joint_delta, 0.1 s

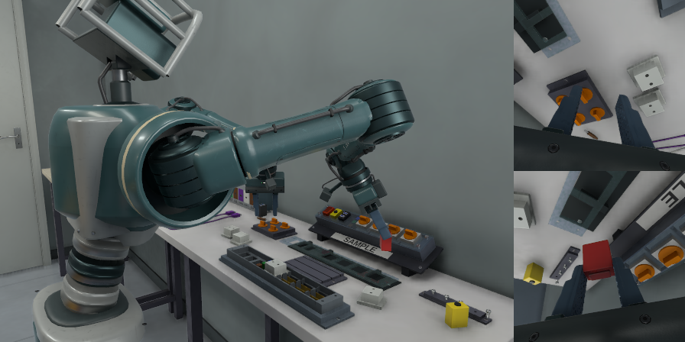R joints 110 31 -120 96 -103 77 -70, 548 -216 975, 34 -33 -88, 70 71 0, 33. L joints 104 31 -112 103 -94 80 -56, 474 148 950, 16 19 -97, -78 62 -1, 42. Torso joints 401. Base. Camera -203 -780 1288, 56 81 -18, 82 -57 -1

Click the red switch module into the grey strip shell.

R493436522521534564644469 L506557482485455472351500
